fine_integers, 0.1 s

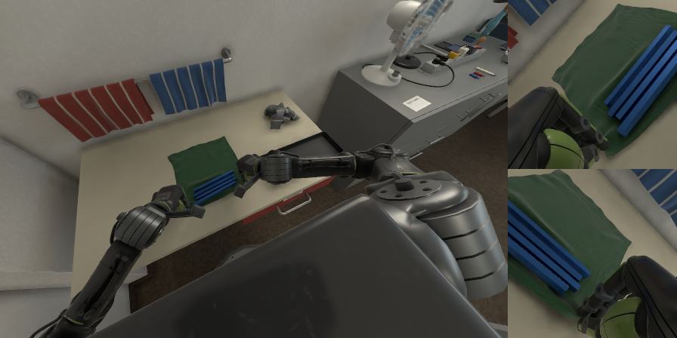R 367 -137 813, 5 2 -100, 97 23 6, 0, tips 15 38 125, 23 49 125, 4 50 126, -13 47 121, -28 49 110. L 356 88 822, 4 0 -100, -97 24 -4, 0, tips 14 -48 119, 24 -46 124, 3 -47 124, -13 -51 121, -28 -53 109. Base. Head -26 57. Camera 84 -31 1348, 49 -23 -84, -44 -90 0
36662,-13682,81270,19287,24387,714,0,1520,3817,12521,2323,4929,12539,429,5019,12556,-1283,4722,12118,-2768,4937,10954,35649,8809,82219,-19190,24472,-458,0,1364,-4834,11872,2365,-4627,12432,297,-4685,12393,-1264,-5080,12142,-2802,-5295,10900,0,0,0,-4504,10008

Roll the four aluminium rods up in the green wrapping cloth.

36514,-13767,81423,19289,24392,703,0,1776,6273,11451,1953,3563,11976,443,4277,12165,-1280,4704,12109,-2773,4930,10954,35755,8910,82708,-19103,24548,-464,0,1029,-4408,11980,2658,-5232,12634,212,-5093,12603,-1263,-5088,12141,-2797,-5302,10899,3,-2,0,-4501,10006
